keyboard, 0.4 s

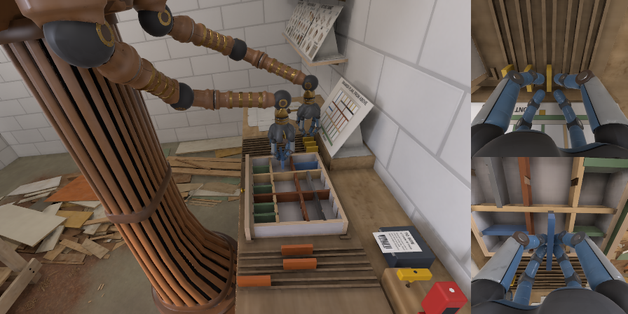R 137 661 940, -2 100 -1, -69 -1 72, 14, tips 0 -16 179, 18 2 178, 2 17 178, -17 -2 178. L 325 691 1187, 0 100 0, -68 0 74, 34, tips 0 27 179, 27 -1 178, 0 -27 178, -27 0 179. Base. Camera 793, -8 56 82, 99 13 0

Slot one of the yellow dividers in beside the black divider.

R> a1 f4 w2 q1 l1 x14 thumb 0 0 -1
